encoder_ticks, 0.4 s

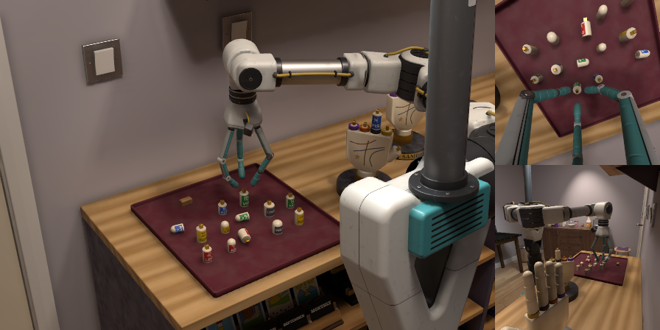R joints 94 35 -86 98 88 -93 30, 638 -124 74, 0 0 -100, 84 55 0, 33, tips 0 -23 199, 20 11 199, -20 11 199. Torso joints 268. Base. Camera -454 647 873, 71 -51 -49, -59 -81 -1
3121,2443,1073,3169,3054,984,2395,33,0,-23,199,20,11,199,-20,11,199,268,0,0,2048

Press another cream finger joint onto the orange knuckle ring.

3087,2443,1060,3167,3023,1012,2393,33,0,-23,199,20,12,199,-20,12,199,268,0,0,2048
